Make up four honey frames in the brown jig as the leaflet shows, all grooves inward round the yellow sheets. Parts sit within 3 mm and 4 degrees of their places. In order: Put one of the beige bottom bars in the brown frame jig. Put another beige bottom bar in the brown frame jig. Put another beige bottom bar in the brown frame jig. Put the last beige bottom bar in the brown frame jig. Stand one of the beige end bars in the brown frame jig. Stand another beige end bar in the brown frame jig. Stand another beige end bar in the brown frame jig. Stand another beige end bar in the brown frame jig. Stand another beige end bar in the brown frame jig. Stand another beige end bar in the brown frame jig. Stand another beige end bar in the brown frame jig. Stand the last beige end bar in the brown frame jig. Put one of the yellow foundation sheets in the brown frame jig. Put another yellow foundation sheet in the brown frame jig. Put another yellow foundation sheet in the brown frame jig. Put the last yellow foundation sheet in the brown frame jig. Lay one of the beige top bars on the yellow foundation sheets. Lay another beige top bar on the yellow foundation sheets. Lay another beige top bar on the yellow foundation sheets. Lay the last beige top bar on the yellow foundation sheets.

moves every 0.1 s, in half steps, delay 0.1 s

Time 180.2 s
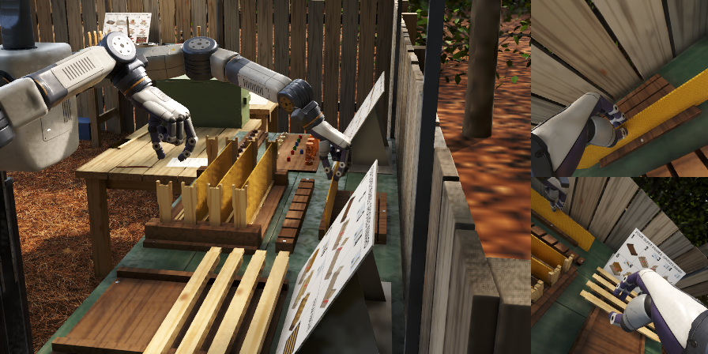C517 R452589564501600500598500481029t515524625i524569626m506568625r490540566l479539559e384559499 L544626644500600500402500518000t515460624i524447626m506446625r490460565l479461559e456559699

L500500500t503476490i497511495m499509495
Lt502478491i497512495r500500497
Lr500500497l500500498
Ll501502498
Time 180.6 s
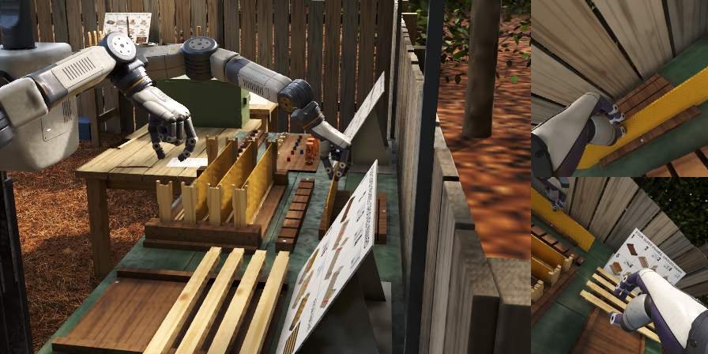C517 R452589564501600500598500481029t515524625i524569626m506568625r490540566l479539559e384559499 L544626644500600500402500518000t515459624i524447626m506446625r490460562l479460556e456559699

hold
hold
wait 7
R502500492500502500500 L500488500
R504500482500504500500 L498472501
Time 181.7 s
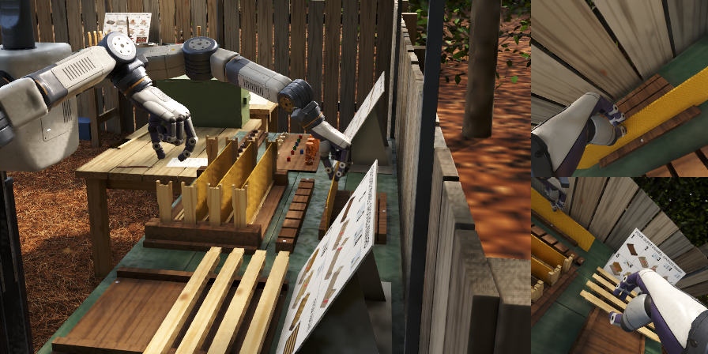C517 R452589564501600500598500481029t515524625i524569626m506568625r490540566l479539559e384559499 L544626644500600500402500518000t515459624i524447626m505446625r490460560l479462555e456559699

R504500473500506500500 L494446501
R504500470500506500500 L486426503
R505498468500506500500 L471408505e485442531
R506498469500506500500 L457402509e478430539
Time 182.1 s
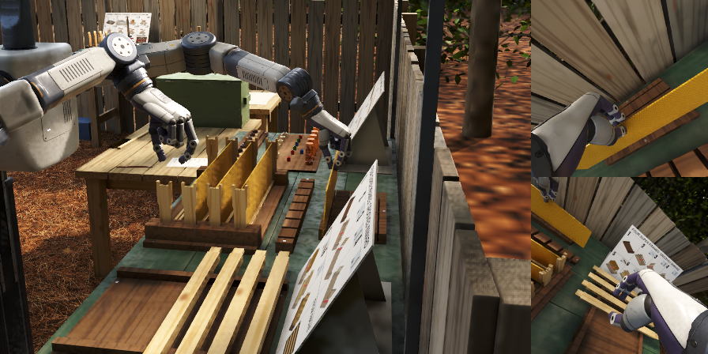C517 R453589559500600500597500477029t515524625i524569626m506568625r490540566l479539559e381559498 L542614644500600500402500518000t515459624i524447626m505446625r490460560l479462555e454551704

R506500469500506500500 L448398510
R506500469500508500500 L444398510
R505500472 L434404508500502500500
R504500478500504500500 L421420509
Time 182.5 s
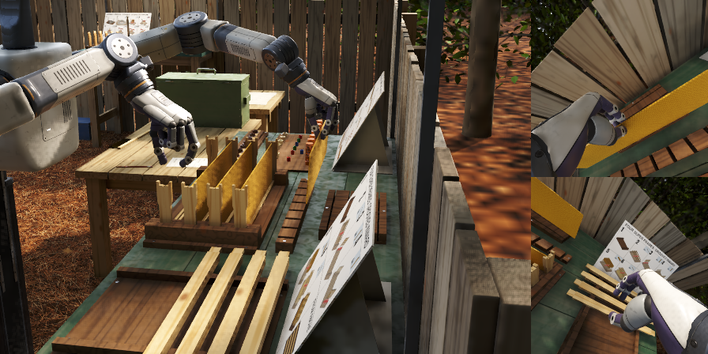C517 R455588552500600500596500472029t515524625i524569626m506568625r490540566l479539559e378560497 L531594646501600499402501518000t515459624i524447626m505446625r490460560l479462555e448539713

R502500487 L404448507500504500500e462456555
L392470502502504499500e459462554
R500500500 L385490498501504497500e461474553
L383498498501506497500e463482550
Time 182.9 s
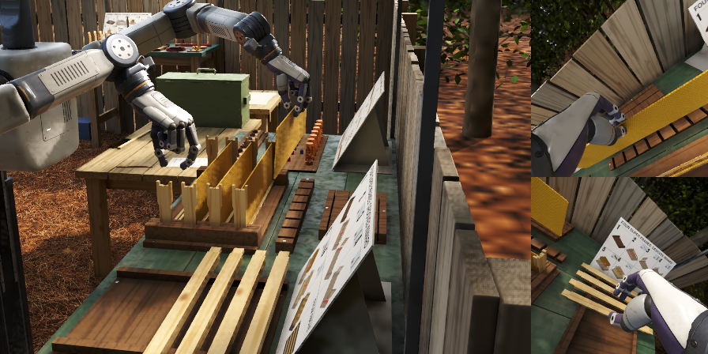C517 R455588550500600500596500471029t515524625i524569626m506568625r490540566l479539559e377560496 L511584647503600500402503521000t515459624i524447626m505446625r490460560l479462555e440531724

L381502499499506498500e466486546
L380502497500506500500e469488540
L382504496500506500500e472488531
L387506498500506500500e473488526
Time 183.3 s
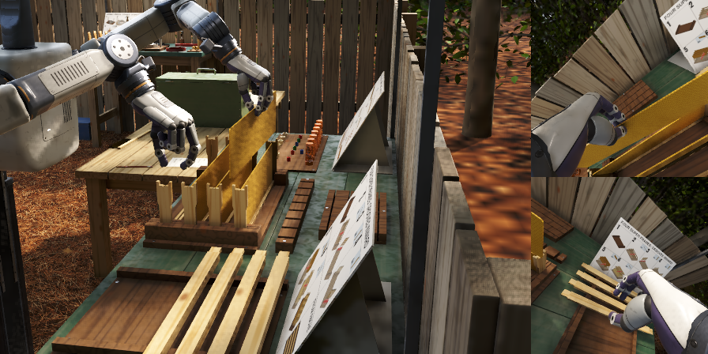C517 R455588550500600500596500471029t515524625i524569626m506568625r490540566l479539559e377560496 L487584646505600499403505524000t515459624i524447626m505446625r490460560l479462555e434528733

L397506499500504500500
L411506500500504500500
L436506500500502500500
L460504501
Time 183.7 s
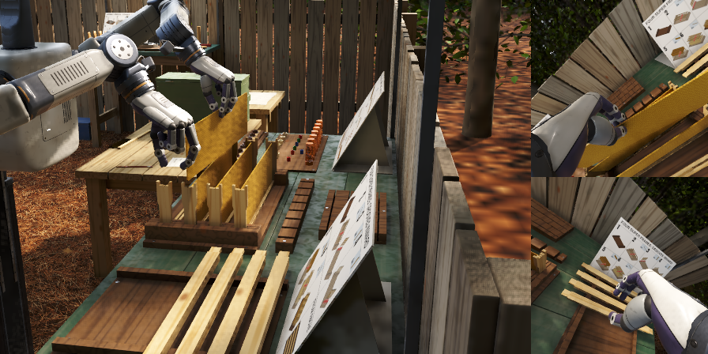C517 R455588550500600500596500471029t515524625i524569626m506568625r490540566l479539559e377560496 L468585646506600499404506527000t515459624i524447626m505446625r490460560l479462555e430527736

L479502500
hold
hold
hold
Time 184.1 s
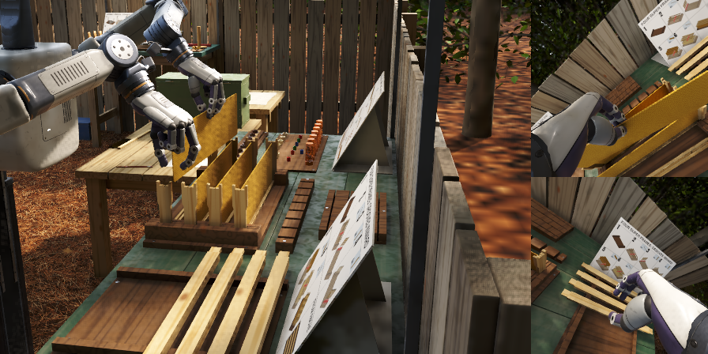C517 R455588550500600500596500471029t515524625i524569626m506568625r490540566l479539559e377560496 L464586646506600499404506527000t515459624i524447626m505446625r490460560l479462555e429527737

B496500505
B486500518
B474500534
B469500541
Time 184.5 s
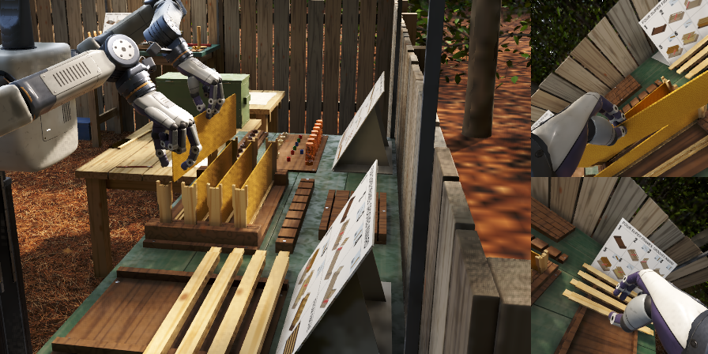C517 R456589554500600501597500474029t515524625i524569626m506568625r490540566l479539559e378560499 L461586650505600500403505524000t515459624i524447626m505446625r490460560l479462555e420527741

B474501534
hold
hold
hold
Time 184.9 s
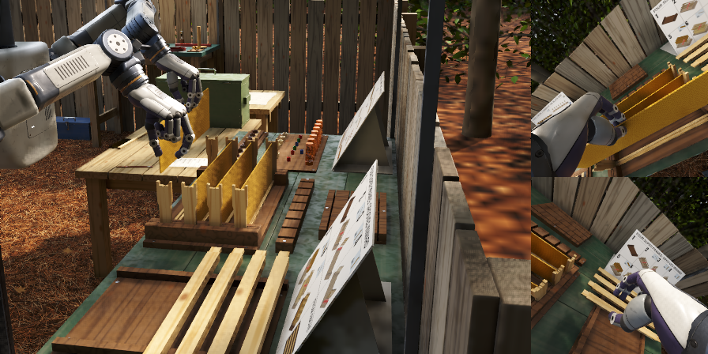C517 R450587566501600500598499482029t515524625i524569626m506568625r490540566l479539559e380560503 L448585662507600499402507517000t515459624i524447626m505446625r490460560l479462555e406527747

hold
hold
hold
hold
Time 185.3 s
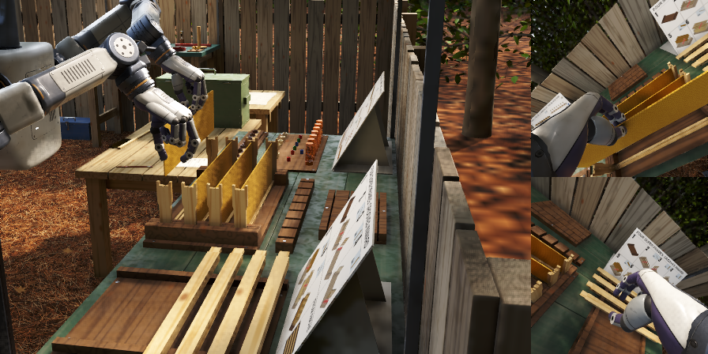C517 R452588564500600500598500482029t515524625i524569626m506568625r490540566l479539559e380560503 L451586661506600500402506517000t515459624i524447626m505446625r490460560l479462555e407527747

hold
hold
hold
hold
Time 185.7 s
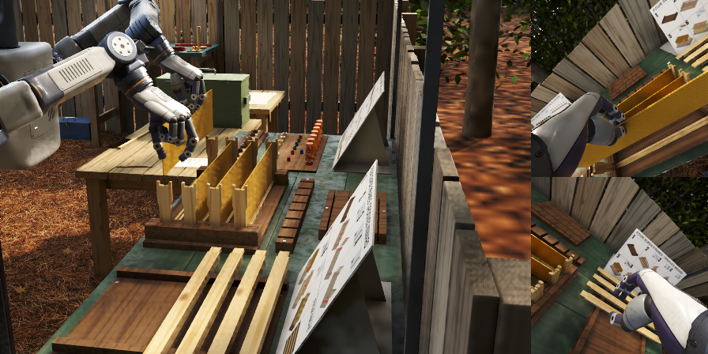C517 R453589564500600500598500482029t515524625i524569626m506568625r490540566l479539559e380560503 L451586661506600500402506517000t515459624i524447626m505446625r490460560l479462555e407527747

L496504502
L496510502497498499500
L497516504
L497514504497498499500
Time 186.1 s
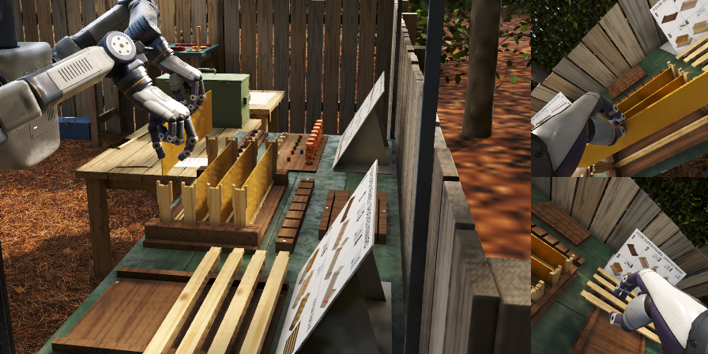C517 R452588564500600500598500482029t515524625i524569626m506568625r490540566l479539559e380560503 L450587661506600499402506516000t515459624i524447626m505446625r490460560l479462555e407528748

hold
L498502501499500498500
hold
hold
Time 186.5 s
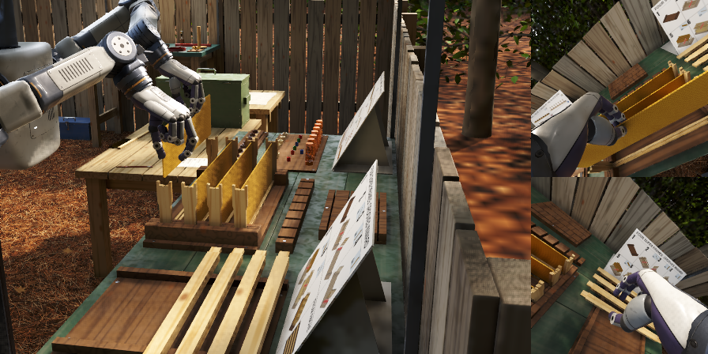C517 R452588564500600500598500482029t515524625i524569626m506568625r490540566l479539559e380560503 L450589662507600498402507516000t515459624i524447626m505446625r490460560l479462555e407529748

hold
L502504499
L504510498
L504514498498500501500
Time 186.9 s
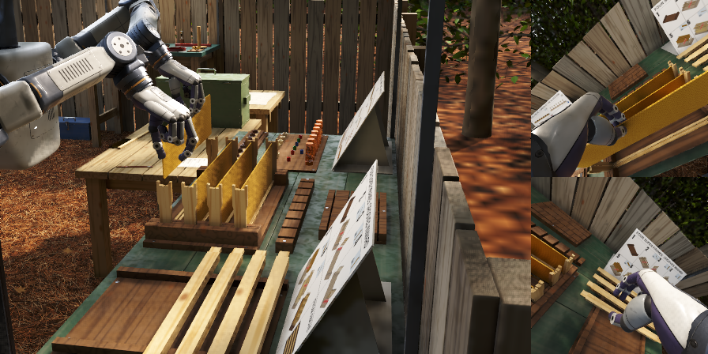C517 R452588564500600500598500482029t515524625i524569626m506568625r490540566l479539559e380560503 L450589662507600498402507516000t515459624i524447626m505446625r490460560l479462555e408529748

L502516499
L500518500
L498518501
L498518501
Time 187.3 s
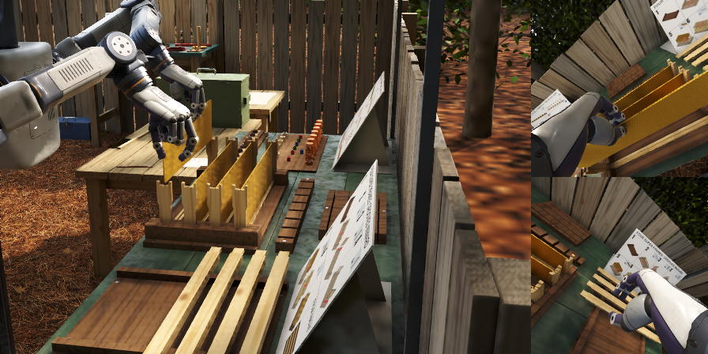C517 R452588564500600500598500482029t515524625i524569626m506568625r490540566l479539559e380560503 L451593661507600497401507516000t515459624i524447626m505446625r490460560l479462555e409531748

L500514500
L502508499
hold
hold
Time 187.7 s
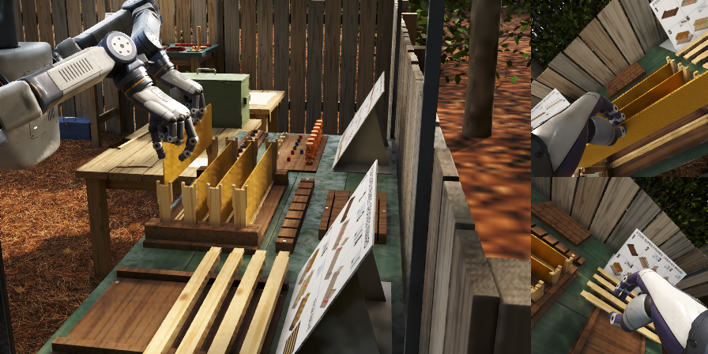C517 R452588564500600500598500482029t515524625i524569626m506568625r490540566l479539559e380560503 L451595661507600497401507516000t515459624i524447626m505446625r490460560l479462555e410532748

hold
L498508501
L500522500
L500540500e512512493
L500554500e518518490
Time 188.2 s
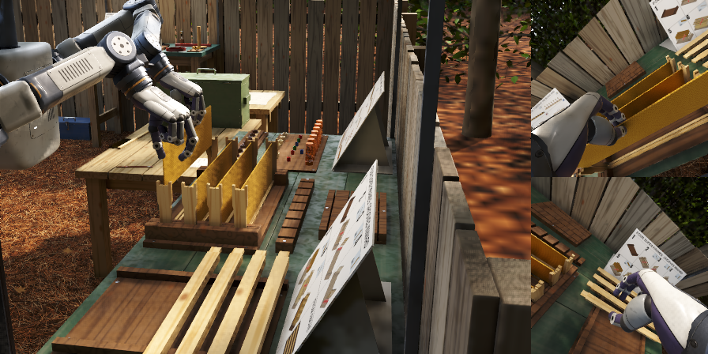C517 R452588564500600500598500482029t515524625i524569626m506568625r490540566l479539559e380560503 L451598661507600497401507516000t515459624i524447626m505446625r490460560l479462555e411533747

L498564501502500499500e522524490
L498568501e525532491
L500566500e525534491
L500562500499500498500e523534492
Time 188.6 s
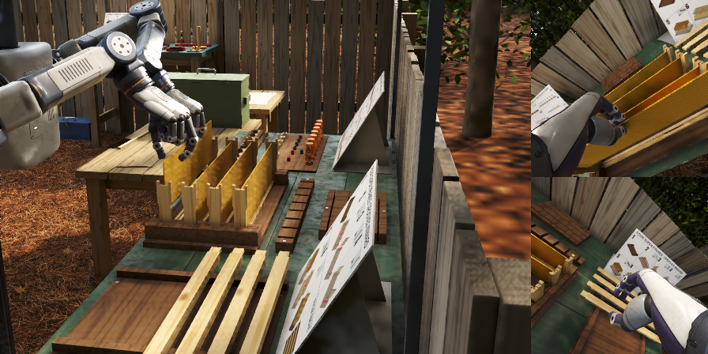C517 R452588564500600500598500482029t515524625i524569626m506568625r490540566l479539559e380560503 L450611662507600498401507516000t515459624i524447626m505446625r490460560l479462555e416539746

L500550500e518526490
L498538501
L500526500
L500518500
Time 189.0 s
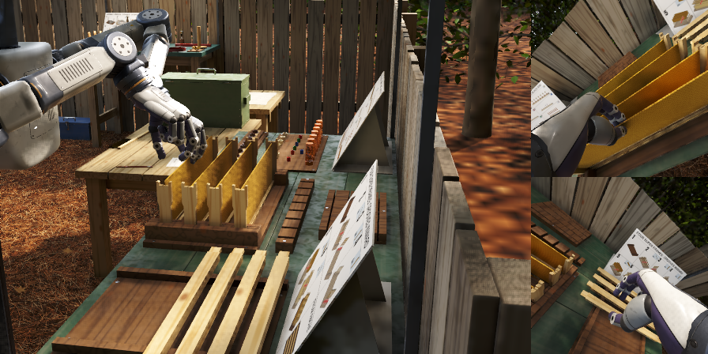C517 R452589564500600500598500482029t515524625i524569626m506568625r490540566l479539559e380560503 L450621662508600498402508516000t515459624i524447626m505446625r490460560l479462555e419544744

hold
hold
hold
R505506493t500498500i500502500m500503501 L500500500t502484494i498509497m500507497
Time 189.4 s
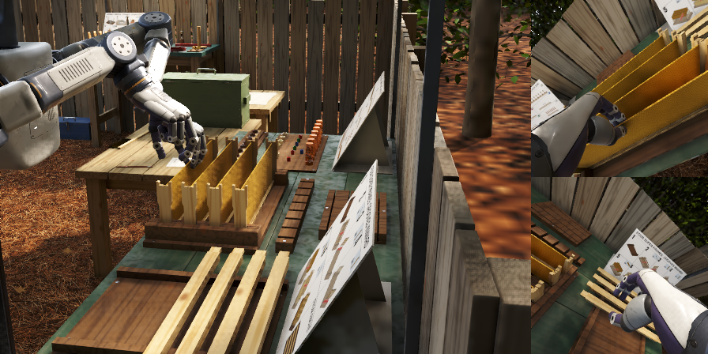C517 R452588564500600500598500482029t515524625i524569626m506568625r490540566l479539559e380560503 L450622662508600498402508516000t515459624i524447626m505446625r490460560l479462555e419545744

R512514484 L500502500t501494498i499503499m500502499
R525526471 Lt500501500i500499500m500499500
R536534458m500501500 L500496500t500503500i500497500m500497500
R546548443 L500486500t500505500i500494500m500495500
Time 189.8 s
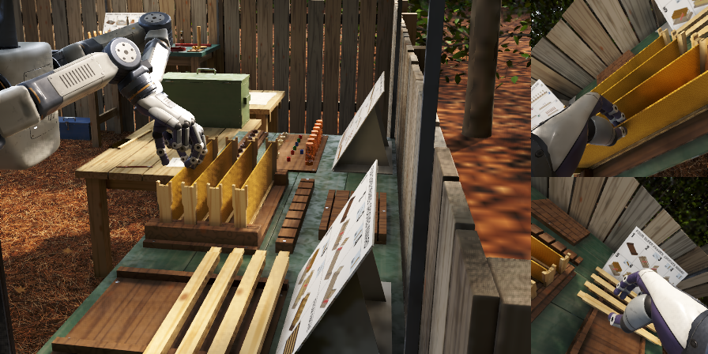C517 R457593559500600500598500482034t514523625i524571626m506571626r490540566l479539559e378563502 L450623662508600498402508516001t515461625i524445626m506444625r490460560l479462555e419545744

R552554436 L501472502t500512500i500485500m500488500r500500502l500500501
R557558433 L507454512t500510500i500490499m500492500l500500502
R559560432 L514442529501500502500t500506500i500495499l500499504
R559560432 L528446560r500500502e436484558
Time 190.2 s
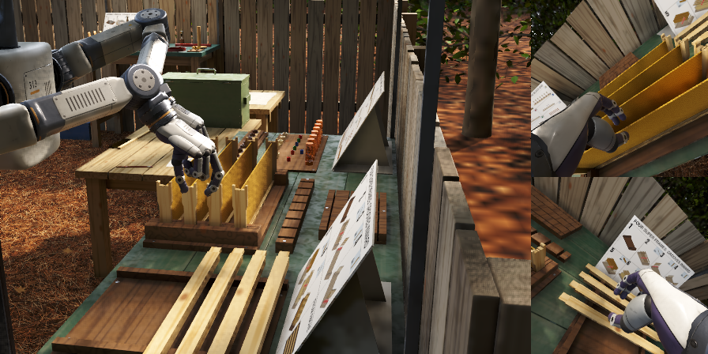C517 R468605546500600500598500482034t514523625i524571626m506571626r490540566l479539559e377567501 L452614664508600498402508516022t515471625i524434625m506435625r490460562l479462557e414541748

R559558432 L540458585502500504500r500500502e422500574
R559558432 L545466601m501500500r500500502
R559560432 L548470606500502504500r500500502l500500501e420544571
R559560432 L548472606
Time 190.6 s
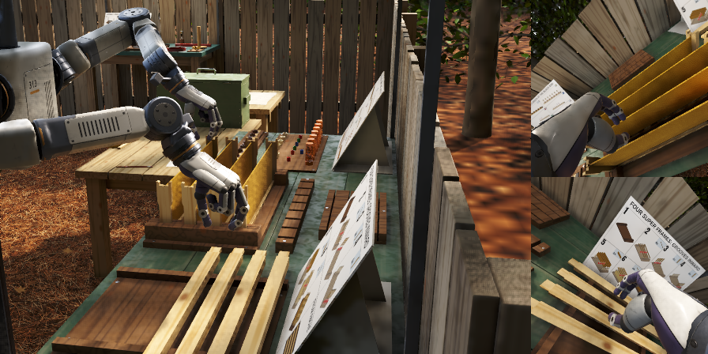C517 R480617532500600500598501482034t514523625i524571626m506571626r490540566l479539559e380570503 L460606683505600498401506516021t515471625i524435625m506435625r490460565l479461559e398545763

R559562432 L547472604501502502500
R557566433 L549470603503500501500
R554568436 L549472603502500504500
R545560448 L549472603502502504500
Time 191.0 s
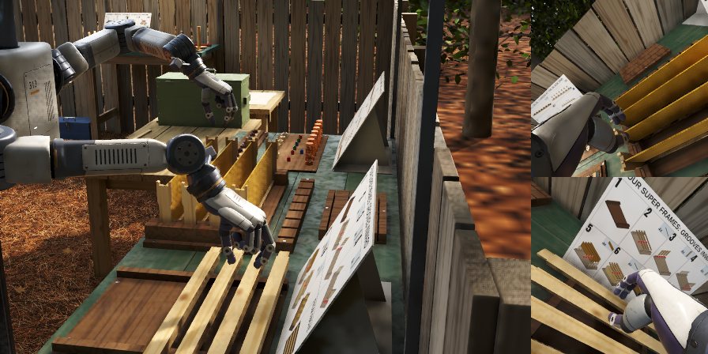C517 R493632517500600500598500482034t514523625i524571626m506571626r490540566l479539559e387575506 L471600707503600499401503517021t515471625i524435625m507435625r490460565l479461560e387552770

R537552459 L547472604e476508511
R528538471 L548470606501502502500
R516526482 L546470602502500504500
R507512492 L543474593
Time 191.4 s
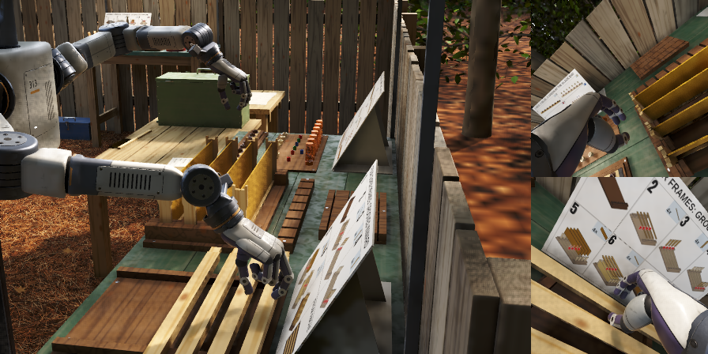C517 R498638511500600500598500482034t514523625i524571626m506571626r490540566l479539559e392579510 L480595726501600499402501518021t515471625i524435625m507435625r490460565l479461560e383553772

R503504496 L537478576
L525486555503502501500
L516490537
L508494519
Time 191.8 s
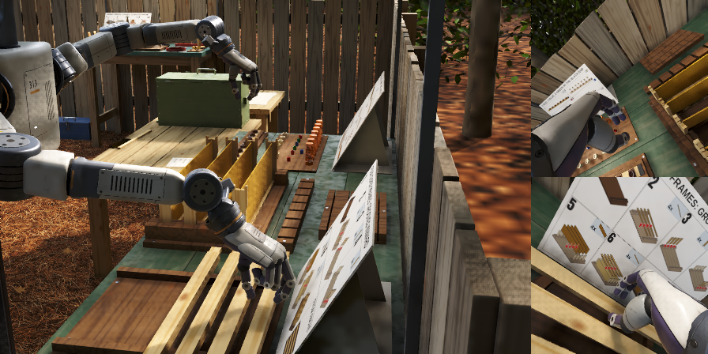C517 R498639511500600500598500482034t514523625i524571626m506571626r490540566l479539559e392579510 L485591738500600500402500519021t515471625i524435625m507435625r490460565l479461560e385553771

hold
hold
hold
R503510501498502501500
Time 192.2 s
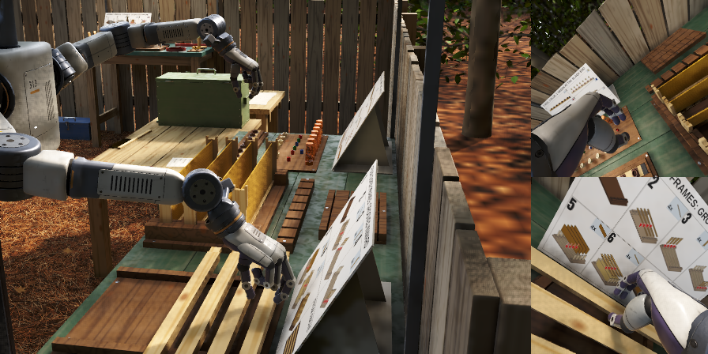C517 R498639511500600500598500482034t514523625i524571626m506571626r490540566l479539559e392579510 L486591739500600500402500519021t515471625i524435625m507435625r490460565l479461560e385553771

R506520499
R504526500
R502524499
R500520500
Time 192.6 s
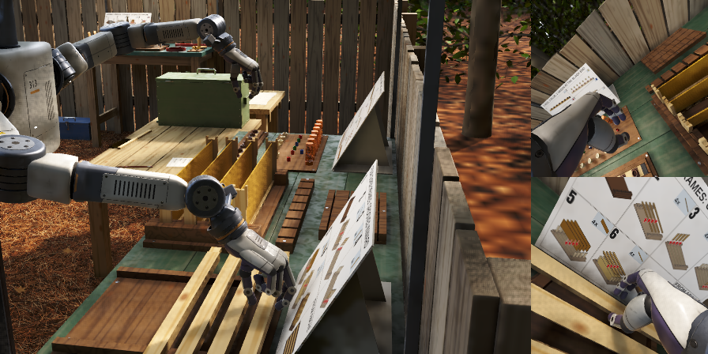C517 R499643511500600500598500481034t514523625i524571626m506571626r490540566l479539559e393581511 L486591739500600501402500519021t515471625i524435625m507435625r490460565l479461560e385553771

R500514500
hold
hold
hold
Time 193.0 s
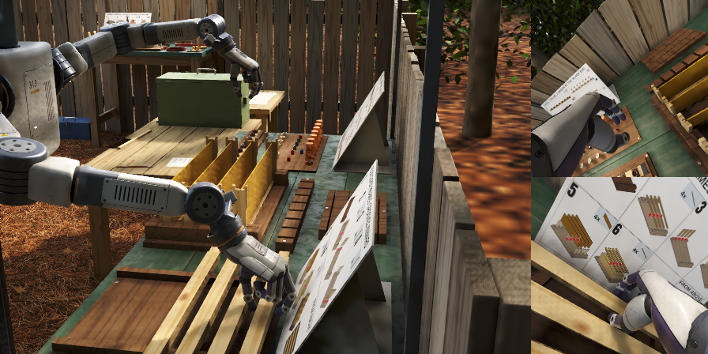C517 R499645511500600499598500481034t514523625i524571626m506571626r490540566l479539559e394581512 L486591739500600500402500519021t515471625i524435625m507435625r490460565l479461560e385553771

R500500500t501507500i500494500m500494500
hold
Rt500507500i500494500m500494500
Rt500500499i500499500
Rt500509497i499495498m500496498
Rt501517494i498491497m500492496r500500497l501501498
Rt502524493i498489497m500490496
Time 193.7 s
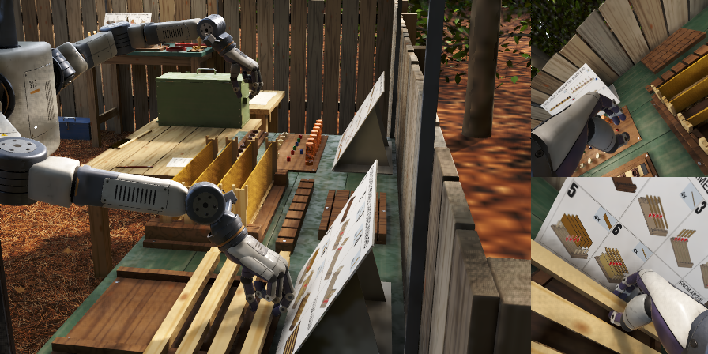C517 R499645511500600499598500481023t515527624i524566625m506566626r490540566l479539559e394581512 L486591739500600500402500519021t515471625i524435625m507435625r490460565l479461560e385553771

Rm500490496r500500497l501500497
Rt502522493r500500497l500500498
Rt502521493l500500498
R500494500r500500497l500500498
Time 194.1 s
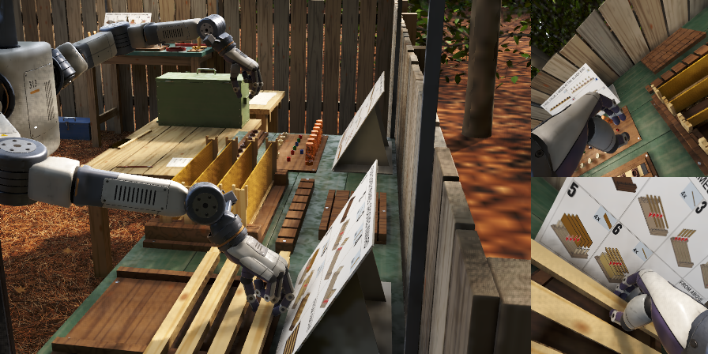C517 R499645511500600499598500481022t515529624i524566626m507566625r490540562l479539556e394581512 L486591739500600500402500519021t515471625i524435625m507435625r490460565l479461560e385553771

R501482502
R501462506r500500497l500501498 L500500500
R502440512
R503416514r500501498l500501498
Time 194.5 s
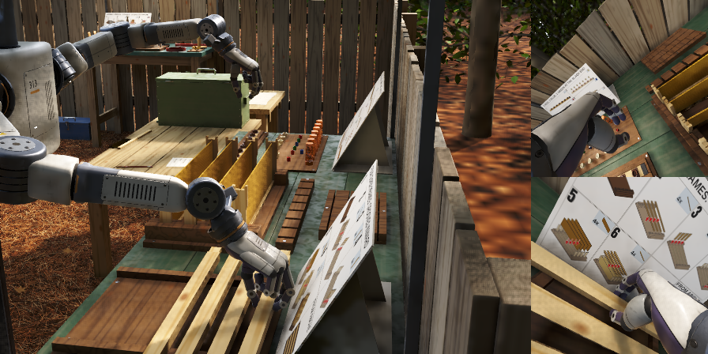C517 R499640512500600499598500481022t515529624i524566626m507566625r490540559l479540554e393579511 L486591739500600501402500519021t515471625i524435625m507435625r490460565l479461560e385553771

R503398519
R503390526
R499392537r499501499l500501499
R492402552e501456497
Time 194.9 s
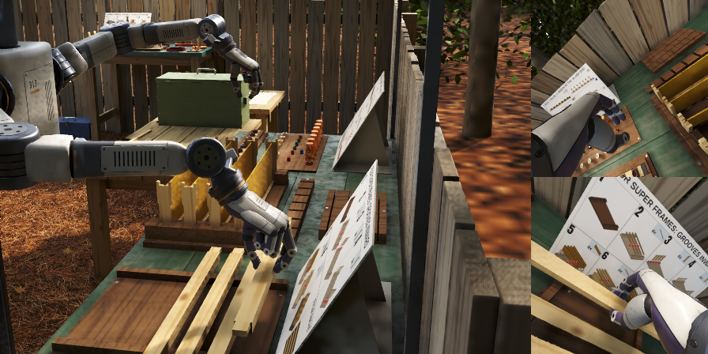C517 R499620516500600499598500481022t515529624i524566626m507566625r491541557l478541552e393571510 L486591739500600501402500519021t515471625i524435625m507435625r490460565l479461560e385553771

R483418573
R475442589r500501499
R468466601
R465484608
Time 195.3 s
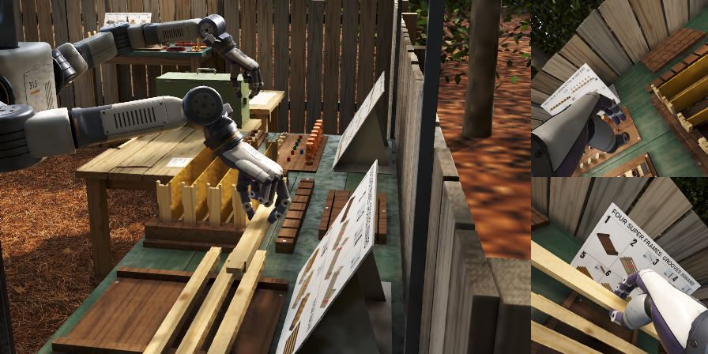C517 R495605531500600499598500481022t515529624i524566626m507566625r490542556l478542551e393566510 L486591739500600500402500519021t515471625i524435625m507435625r490460565l479461560e385553771

R464496610
R463500609
R463502609
R463500611
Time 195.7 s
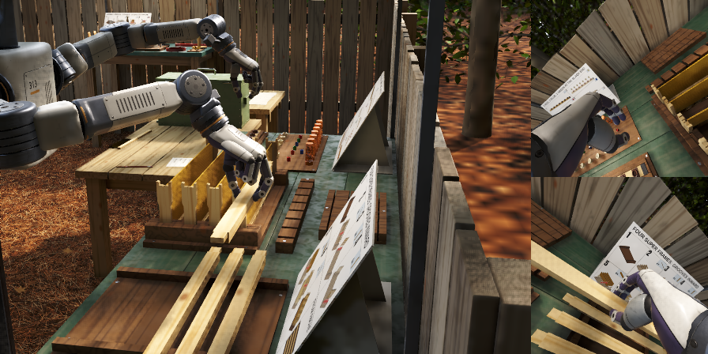C517 R488604553500600499598500481022t515529624i524566626m507566625r490542556l478542551e396565512 L486591739500600501402500519021t515471625i524435625m507435625r490460565l479461560e385553771

R463500611
R463500609
R464502610
R463502609
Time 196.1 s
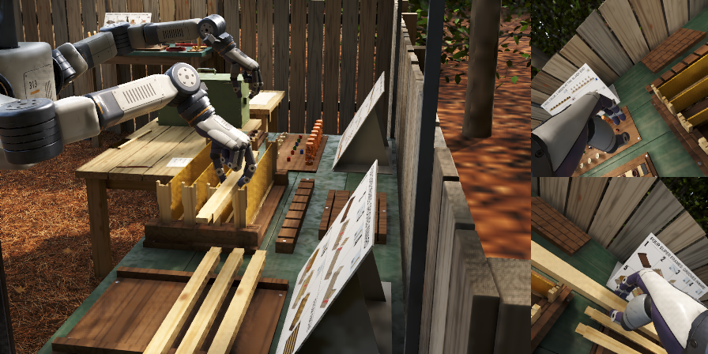C517 R480604576500600499598500481022t515529624i524566626m507566625r490542556l478542551e403565518 L486591739500600501402500519021t515471625i524435625m507435625r490460565l479461560e385553771

R462502610
R463500609
R463502611
R463502609
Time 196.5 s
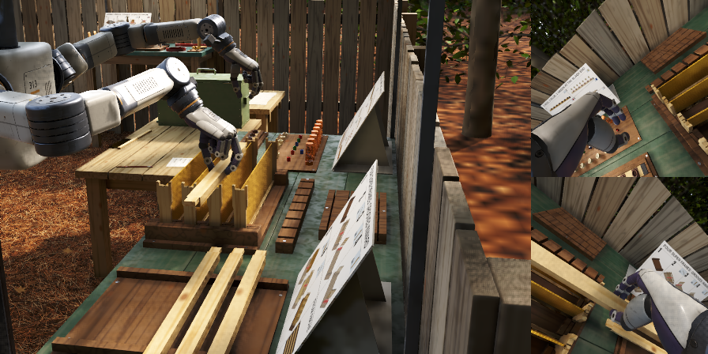C517 R472605598500600499598500481022t515529624i524566626m507566625r490542556l478542551e414564529 L486591739500600501402500519021t515471625i524435625m507435625r490460565l479461560e385553771

R462502610
R464502610
R463502609
R464504610498500501500
